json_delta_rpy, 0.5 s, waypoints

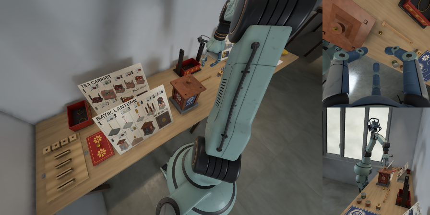R 393 -393 1121, 6 2 -100, 1 -100 -2, 47, tips 0 -31 147, 27 16 147, -27 16 147. Base. Head -32 57. Camera 29 173 1550, 46 -29 -84, -53 -85 0

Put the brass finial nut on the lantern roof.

{"arm": {"position": {"x": 11.2, "y": -40.3, "z": -89.4}, "rotation": {"roll": 4.2, "pitch": 1.1, "yaw": -28.7}, "index": {"index_x": -0.2, "index_y": 0.0, "index_z": 0.0}, "middle": {"middle_x": -0.6, "middle_y": 0.4, "middle_z": -0.4}}, "base": {"forward": 0.1, "left": -0.1, "turn_left": 0.0}, "head": {"pan": 0.1, "tilt": -0.1}}
